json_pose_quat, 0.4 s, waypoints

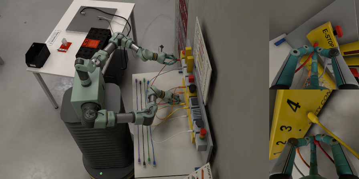R 626 109 844, 77 4 -64, -64 -4 -77, 8, tips 0 -9 143, 13 4 145, -13 4 145. L 631 362 1034, 94 0 -33, 33 0 94, 2, tips 0 8 144, 8 -4 145, -8 -4 145. Base. Camera 447 -1100 2553, -7 62 -78, 99 -2 -11
{"right": {"position": [0.626, 0.109, 0.844], "rotation": [0.307, -0.657, 0.623, -0.295], "gripper": 0.008, "thumb": [0.000, -0.009, 0.143], "index": [0.013, 0.004, 0.145], "middle": [-0.013, 0.004, 0.145]}, "left": {"position": [0.631, 0.362, 1.034], "rotation": [0.411, 0.576, 0.577, 0.409], "gripper": 0.002, "thumb": [0.000, 0.008, 0.144], "index": [0.008, -0.004, 0.145], "middle": [-0.008, -0.004, 0.145]}, "base": [0.000, 0.000, 0.000]}

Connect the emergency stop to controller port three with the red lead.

{"right": {"position": [0.626, 0.113, 0.873], "rotation": [0.312, -0.636, 0.631, -0.316], "gripper": 0.000, "thumb": [0.000, -0.003, 0.140], "index": [-0.002, -0.001, 0.138], "middle": [0.002, -0.002, 0.137]}, "left": {"position": [0.632, 0.363, 1.033], "rotation": [0.410, 0.576, 0.577, 0.408], "gripper": 0.000, "thumb": [0.000, -0.002, 0.139], "index": [-0.007, 0.004, 0.135], "middle": [0.007, 0.004, 0.134]}}
